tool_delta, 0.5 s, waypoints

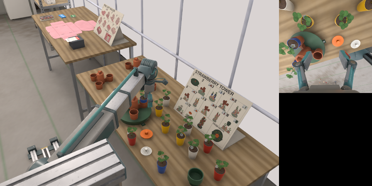R 37 840 1066, 0 100 0, 19 0 -98, 78. Base. Camera 1729, -1 59 81, 100 2 0

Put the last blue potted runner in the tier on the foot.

R496708522500500466500
